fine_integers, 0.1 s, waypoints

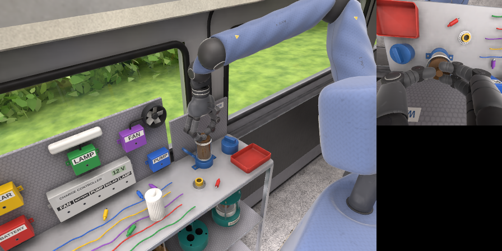R 589 -48 134, 0 0 -100, -1 100 0, 5, tips 0 -18 159, 15 8 160, -15 10 161. Camera -15 420 676, 70 -47 -54, -59 -80 -7
58864,-4751,13447,146,-31381,25,481,0,-1820,15894,1517,802,15967,-1517,1020,16064

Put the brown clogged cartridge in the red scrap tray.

58864,-4747,15947,151,-31401,70,0,0,-1021,15432,1517,348,15705,-1517,356,15695
